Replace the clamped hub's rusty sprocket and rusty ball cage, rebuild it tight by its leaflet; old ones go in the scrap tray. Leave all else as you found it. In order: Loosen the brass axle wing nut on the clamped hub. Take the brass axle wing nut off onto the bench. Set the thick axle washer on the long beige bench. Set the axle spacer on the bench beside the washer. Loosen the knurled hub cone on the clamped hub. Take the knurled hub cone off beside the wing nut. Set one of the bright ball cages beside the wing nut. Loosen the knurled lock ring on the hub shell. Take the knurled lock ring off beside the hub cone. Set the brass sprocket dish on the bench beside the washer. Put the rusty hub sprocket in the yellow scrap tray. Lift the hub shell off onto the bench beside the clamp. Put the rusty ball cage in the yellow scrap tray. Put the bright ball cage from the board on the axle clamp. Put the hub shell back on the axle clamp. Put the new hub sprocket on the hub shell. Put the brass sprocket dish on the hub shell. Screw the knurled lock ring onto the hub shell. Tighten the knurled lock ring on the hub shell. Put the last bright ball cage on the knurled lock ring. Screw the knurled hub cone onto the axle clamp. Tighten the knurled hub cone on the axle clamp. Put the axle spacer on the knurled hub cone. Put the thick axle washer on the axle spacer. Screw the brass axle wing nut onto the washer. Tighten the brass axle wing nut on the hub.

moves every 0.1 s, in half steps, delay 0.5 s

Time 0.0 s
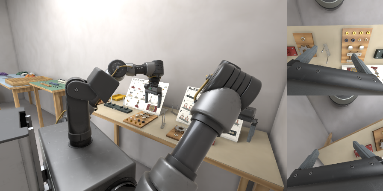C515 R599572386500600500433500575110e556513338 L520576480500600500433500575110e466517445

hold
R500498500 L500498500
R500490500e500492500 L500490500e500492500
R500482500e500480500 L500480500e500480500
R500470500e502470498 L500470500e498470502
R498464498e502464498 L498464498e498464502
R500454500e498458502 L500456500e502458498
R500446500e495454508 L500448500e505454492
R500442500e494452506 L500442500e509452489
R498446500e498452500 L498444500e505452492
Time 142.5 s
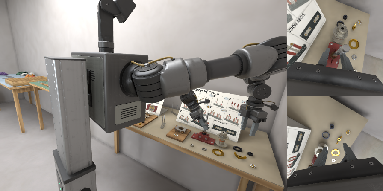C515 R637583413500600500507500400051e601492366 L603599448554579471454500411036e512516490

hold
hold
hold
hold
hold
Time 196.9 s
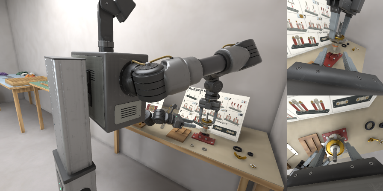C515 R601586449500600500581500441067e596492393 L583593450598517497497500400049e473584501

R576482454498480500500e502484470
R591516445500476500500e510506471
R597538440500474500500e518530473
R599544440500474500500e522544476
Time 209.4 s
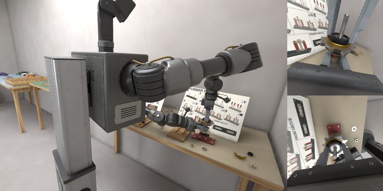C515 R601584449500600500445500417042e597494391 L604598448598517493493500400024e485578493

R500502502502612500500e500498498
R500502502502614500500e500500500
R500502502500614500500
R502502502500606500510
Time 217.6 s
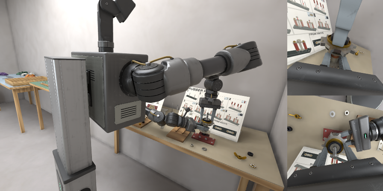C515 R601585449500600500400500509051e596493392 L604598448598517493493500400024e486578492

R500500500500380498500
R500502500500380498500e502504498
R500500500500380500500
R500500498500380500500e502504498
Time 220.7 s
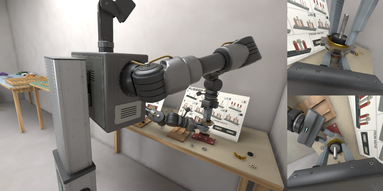C515 R601584449500600500580500560042e595489393 L604598448598517493492500400024e486579492

R500500500500610500500
R500500500500610500500e500502502
R500500500500610500500e498496504
R498500500500610500500
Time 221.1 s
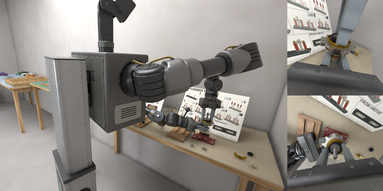C515 R601584449500600500599500489042e597494391 L604598448598517493492500400024e485578493

R498500502500610500500e500500500
R498500502500608500500e500500502
R498500502500608500500e500500502
R498500502500610500500e500500500
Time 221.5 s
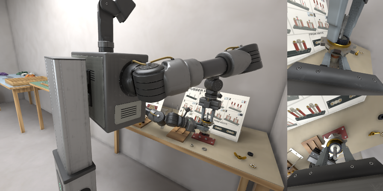C515 R601584449500600500564500423042e597495391 L604598448598517493492500400024e485578493

R498500502500610502500
R498500502500612502500e500500498
R498500502500610500500e498496502
R498500502500610500500e498496502
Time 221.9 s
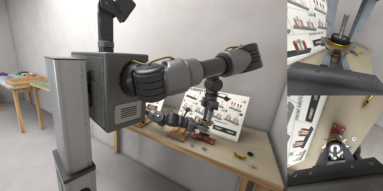C515 R601584449500600500483500401042e597495391 L604598448598516493493500400024e485578492

R500500502500608500500e498494502
R500500504502610502500
R500500504502612500500e500500500
R500500502500612500500e500500500
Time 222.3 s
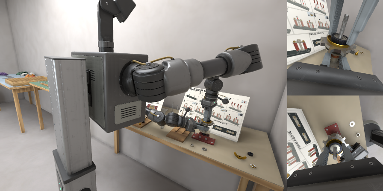C515 R601585448500600500425500434042e597495391 L604598448598517493493500400024e485578492

R500500502500610500500
R500500502500610500500
R500500502502604500510e502508498
R500500502502568500500
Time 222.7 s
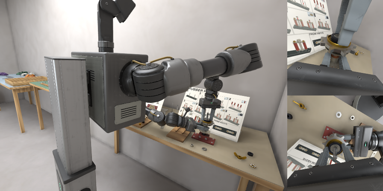C515 R601585448500600500401500513042e597495391 L604598448598517493493500400024e485579493

R500500502500530500500
hold
R500502500500492500500
R500500500502454500500
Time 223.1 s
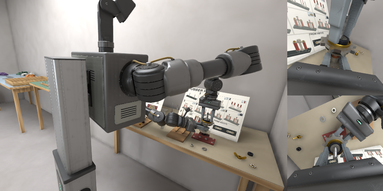C515 R601585448500600500436500577042e597497391 L604598448598517493493500400024e485579493

R500500498500412500500e496482502
R500500500500390500500
R500500502500384500500
R500500500500382500500e492478505
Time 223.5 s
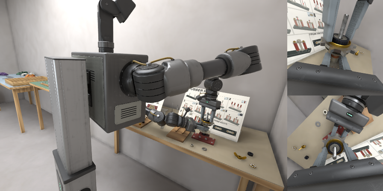C515 R601585449500600500446500584052e597496391 L604598448598517493493500400024e486579493

R500500498500382500500
R500500500502384500500
R500500500502384500500
R500500500500384500500
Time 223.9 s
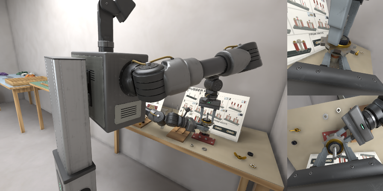C515 R601585449500600500409500541052e597494392 L604598448598517493493500400024e486578492

R500500500500384498500e498494504
R500500502500384498500e502504500
R500500500500384500500
R502500498500384500500e500500498
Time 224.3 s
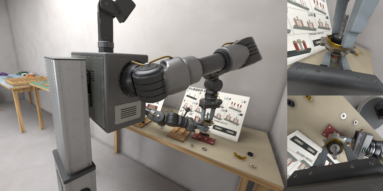C515 R601585449500600500412500452052e595489392 L604598448598517493493500400024e486579492

R500500500500384500500
R500500500500384500500e502504498
R500500500500382500500
R500500500500384500500e502504496
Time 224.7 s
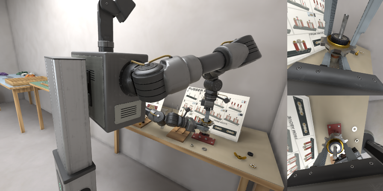C515 R601585449500600500465500406052e595488393 L604598448598517493493500400024e486578492

R500500500500382500500
R500500500500382500500e502506496
R500500500500384500500
R500500500500384500500e502502496
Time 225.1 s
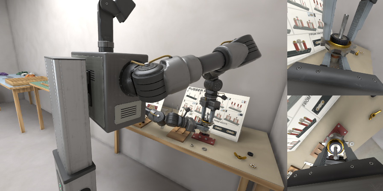C515 R601585449500600500543500410052e594488393 L604598448598517493493500400024e486578492

R500500500500384500500
R500500498500384500500e502504496
R500500500500392500500
R500500500500428500500e502504496
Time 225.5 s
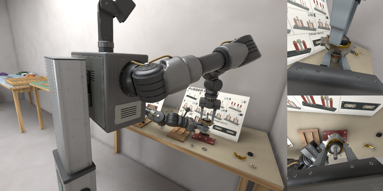C515 R601585449500600500598500479052e594489393 L604598448598517493493500400024e486579492

hold
hold
R500500500500500500479
hold
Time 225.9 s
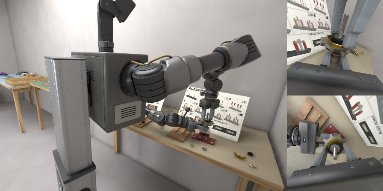C515 R601585449500600500584500555052e594488393 L604598448598517493493500400024e486579492

hold
hold
hold
hold
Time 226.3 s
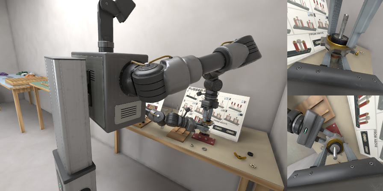C515 R601585449500600500576500566048e595489393 L604598448598517493493500400024e486579492

R500500500502542500500
R500500500502586500500
R500500500500610500500
R500500500500610500500
R500500502500610500500
R500500500500610500500
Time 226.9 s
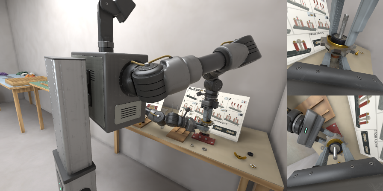C515 R601585449500600500575500566042e595489393 L604598448598517493492500400024e486578492

R500500500500610500500e502506498
R500500500500610500500e498494502
R498500502500610500500
R498500502500610500500e500500500
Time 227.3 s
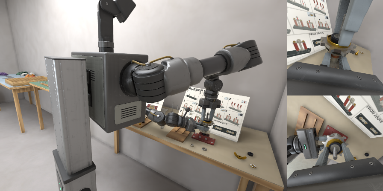C515 R601585449500600500600500496042e597494391 L604598448598517492492500400024e485579493

R498500502500610500500
R498500502500612500500e500502502
R498500502500612500500e498494502
R498500502500610500500
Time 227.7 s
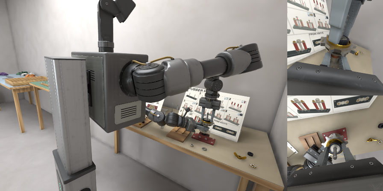C515 R601585449500600500576500435042e597495391 L604598448598517492492500400024e485578493

R498500502500610500500e498494502
R500500502502608500500
R500500502502590500500
R500500502500570500500e502506498
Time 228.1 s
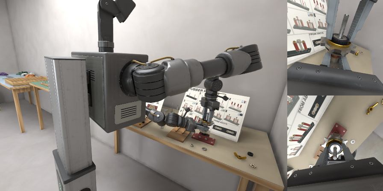C515 R601585449500600500509500400042e597495391 L604598448598516493492500400024e485579492

R500500502500560500500e498494502
R500500502500558500500e496488504
R500500502500558500500
R500500502500558500500
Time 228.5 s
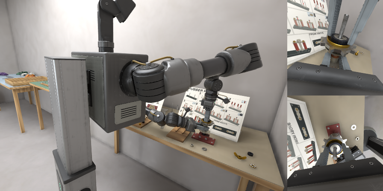C515 R601585448500600500438500421042e597495391 L604598448598517492492500400024e485579493

R500500502502558500500e502504498
R500500502502556500500e498492500
R500500498500494500500e500500500 L500500500500500500500
Re502508498
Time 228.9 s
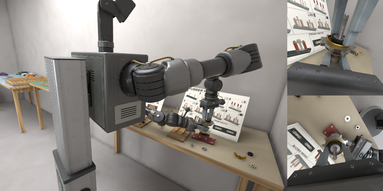C515 R601585448500600500408500461042e597495391 L604598448598517492492500400024e485579493

hold
hold
hold
R500500500498508500500e496488504
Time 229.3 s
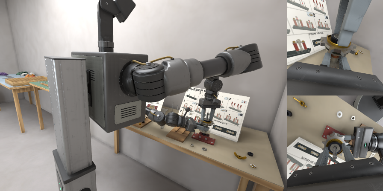C515 R601585449500600500400500494042e597494391 L604598448598517492492500400024e485578493

R500500500498520500500e494482506
R500500500500528500500
R500500500500528500500
R500500498500518500500
